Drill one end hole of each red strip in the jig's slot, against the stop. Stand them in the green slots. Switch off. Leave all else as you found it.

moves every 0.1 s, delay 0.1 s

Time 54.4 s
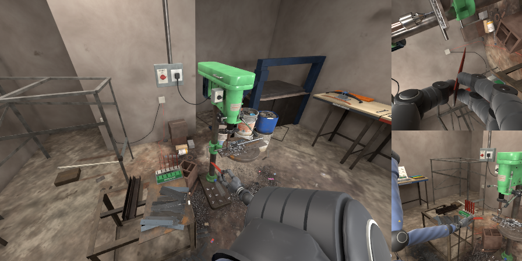C532 R543712441456516589464587466000t500490676i515510677m485510678e631663276 E455532

R442492506484507507500
R443492506485507507500
R443491506485507507500
R442492506484507507500
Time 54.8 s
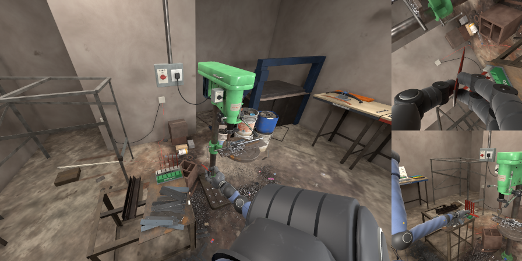C532 R519710444463533587451573452000t500490676i515509677m485510678e616673284 E455532

R443491506484507507500e453525527
R444492506484508507500
R443491506484508508500
R443491506484507507500e441520529
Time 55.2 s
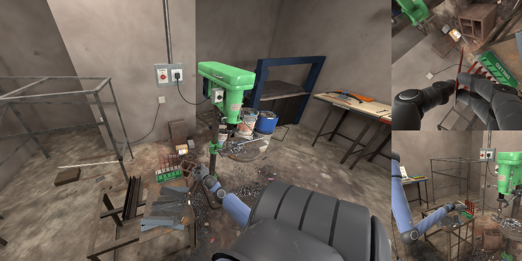C532 R495707447469549581438554443000t500490676i515509677m485510678e595684295 E455532

R444491506484507507500e435519528
R444491506484507507500e429516526
R443491506484508507500e422514523
R443491506484508507500
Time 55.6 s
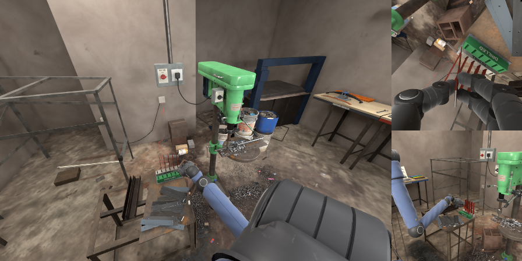C532 R471705449471564571427533440000t500490676i515509677m485510678e566691305 E455532

R443492505484508508500m500477489
R445492505485508508500
R447495502488509508500
R451499500491510508500
